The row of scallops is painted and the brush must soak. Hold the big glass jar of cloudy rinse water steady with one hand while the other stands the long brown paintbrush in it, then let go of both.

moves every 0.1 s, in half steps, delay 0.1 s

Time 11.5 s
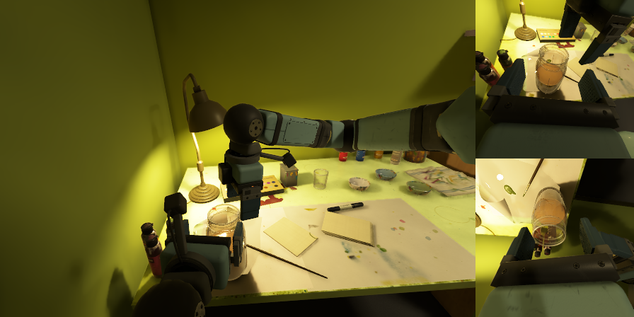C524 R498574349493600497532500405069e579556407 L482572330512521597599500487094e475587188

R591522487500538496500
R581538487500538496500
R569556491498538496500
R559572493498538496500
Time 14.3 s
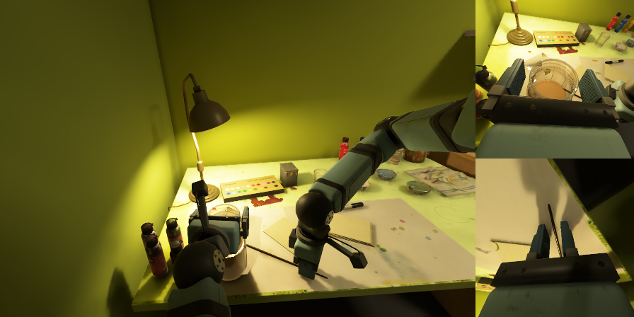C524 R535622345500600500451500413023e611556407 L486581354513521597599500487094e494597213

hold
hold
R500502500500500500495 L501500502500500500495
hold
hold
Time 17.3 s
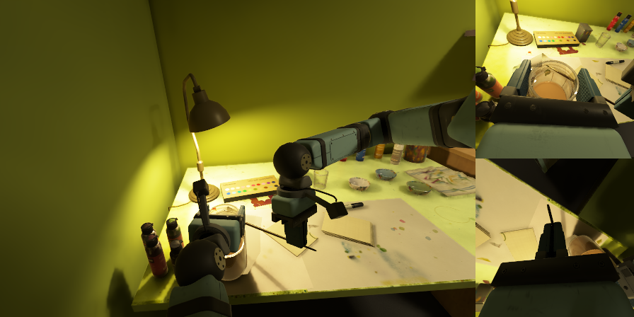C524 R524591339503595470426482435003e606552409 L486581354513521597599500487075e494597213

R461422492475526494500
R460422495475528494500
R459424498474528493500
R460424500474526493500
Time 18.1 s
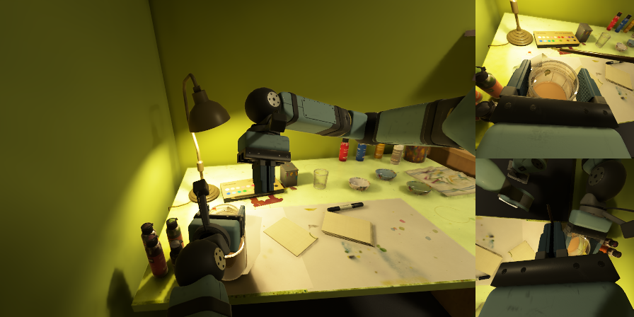C524 R505555339492575435405474482003e594553410 L486581354512521597599500487075e494597213

R458434514475526494500
R459438516475526494500
R458440518475528494500
R460444522475528494500
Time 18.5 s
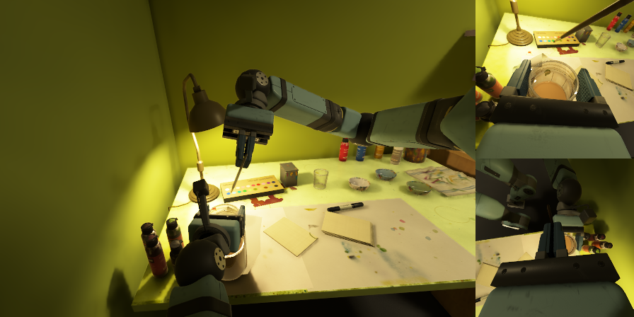C524 R497542342482564425403477503003e591553410 L486581354512521597599500487075e494597213

R460448522474526493500
R461450521474526493500
R461454521475526494500
R464460518475526494500
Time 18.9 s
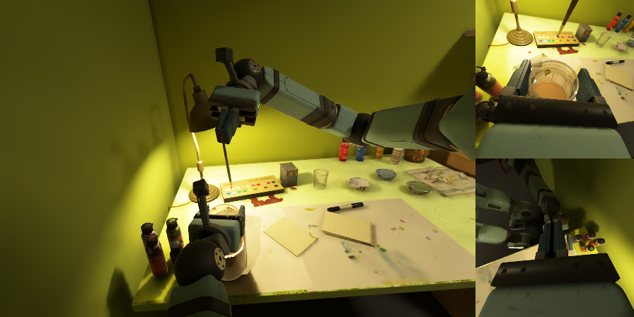C524 R488531346470550419405485527003e588553409 L486581354513521597599500487075e494597213

R464462518475528494500
R466466517474528493500
R467472518474526493500
R469478518475526494500
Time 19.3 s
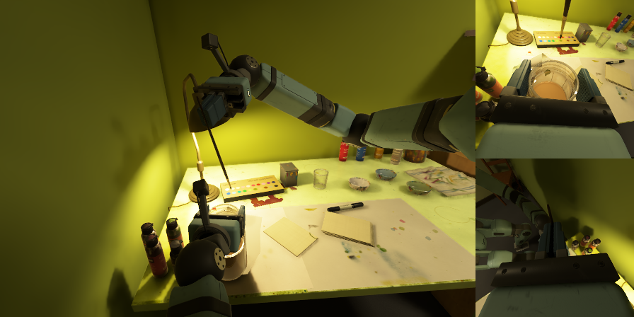C524 R480523350455536418412497547003e587553409 L486581354512521597599500487075e494597213

R469482519475528494500
R473486522475528494500
R474492524474526493500
R476496523474526493500
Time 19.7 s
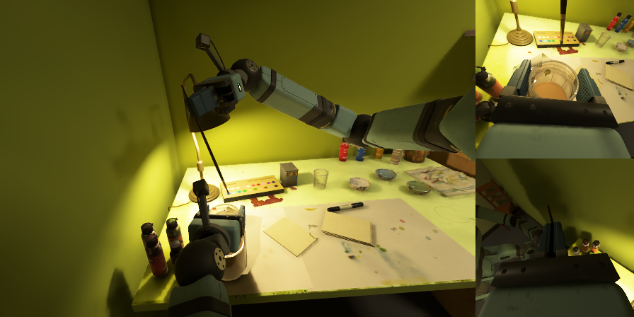C524 R473519356438521424425514565003e589554409 L486581354512521597599500487075e494597213

R478502524475526494500
R482504522478526495500
R484506521478524495500
R487506515482518495500
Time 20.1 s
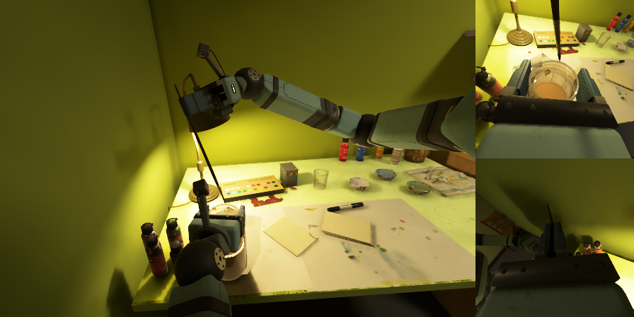C524 R469519361425511434439530574003e594554409 L486581354513521597599500487075e494597213

R494506510489510496500
R498502505495506498500
R499500503
hold
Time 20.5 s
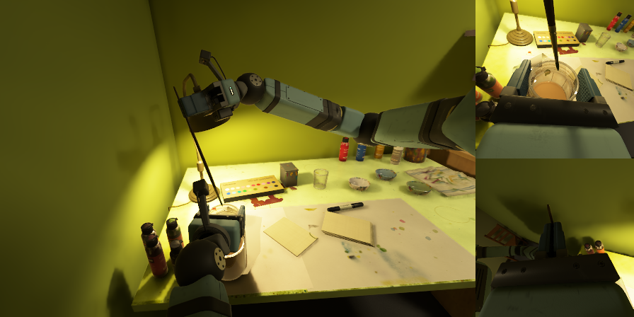C524 R468520362422509438444535575003e595553410 L486581354513521597599500487075e494597213

hold
R501512497
R503526496
R506546495
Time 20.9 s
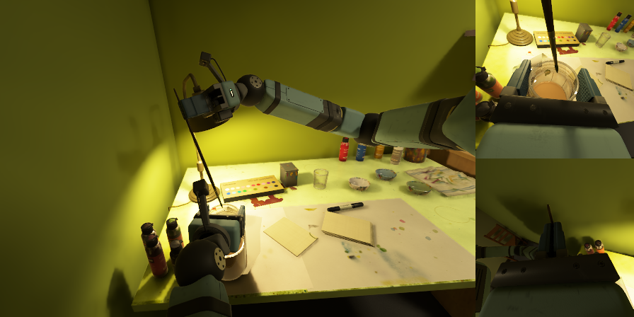C524 R468523362422509438444535575003e596554409 L486581354513521597599500487075e494597213

R510564493
R512576492
R512580492
R511580490
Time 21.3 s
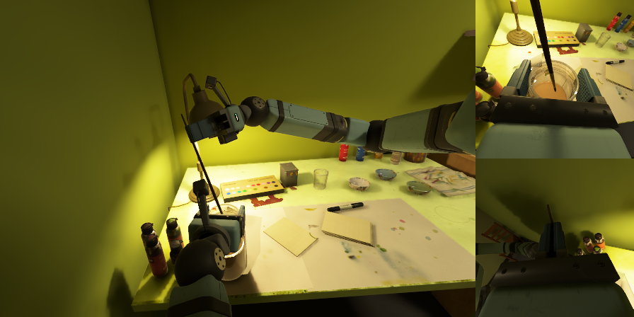C524 R470536360422509438444535575003e600558407 L486581354513521597599500487075e494597213

R509580491
R510580493
R510578493
R510566493
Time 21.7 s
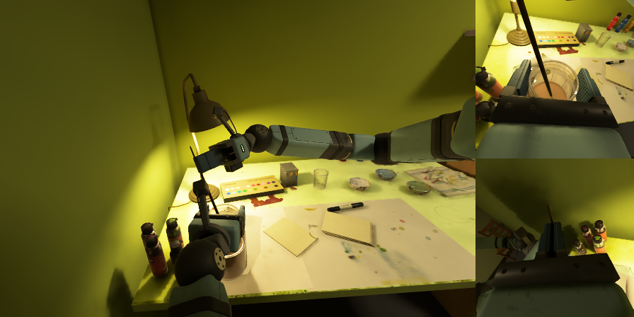C524 R473556358422509438444535575003e607569402 L486581354513521597599500487075e494597213

R507556492
R506540495
R503526496
R502516499
